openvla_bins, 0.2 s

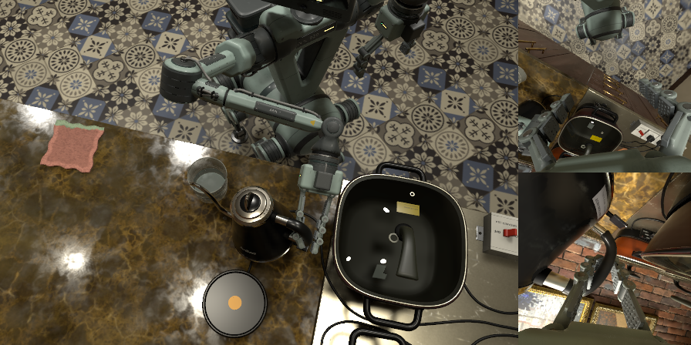R 101 148 840, -20 98 -1, 98 21 4, 24. L 275 -247 893, -1 40 92, 86 -47 21, 116. Camera 1895, 0 -40 -92

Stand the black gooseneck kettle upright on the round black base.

122 149 120 133 113 118 1 128 128 128 128 128 128 255
